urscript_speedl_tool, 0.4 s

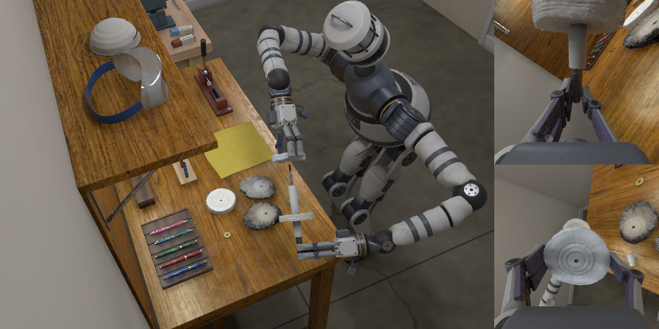R 55 1019 941, 8 59 -81, -35 77 53, 96. L 85 1179 722, -100 4 -7, -1 79 62, 14. Camera 2057, -5 74 67, 100 6 0

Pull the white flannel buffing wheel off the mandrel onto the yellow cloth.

speedl(in_tool([0.006, 0.039, -0.015, -0.10, -0.04, -0.04]), a=5) # right
rq_move(55) # right
speedl(in_tool([0.000, 0.000, 0.000, 0.00, 0.00, 0.00]), a=5) # left
rq_move(255) # left
